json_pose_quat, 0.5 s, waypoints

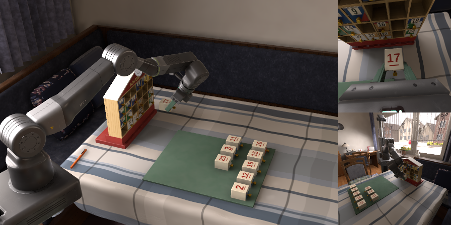R 756 -3 122, -20 55 -81, 94 34 -1, 45. Base. Camera -463 -1225 1134, 60 61 -52, 69 -72 -5
{"arm": {"position": [0.756, -0.003, 0.122], "rotation": [0.252, -0.546, -0.780, -0.173], "gripper": 0.045}, "base": [0.000, 0.000, 0.000]}

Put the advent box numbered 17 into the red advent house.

{"arm": {"position": [0.756, 0.065, 0.127], "rotation": [0.252, -0.546, -0.779, -0.175], "gripper": 0.041}}
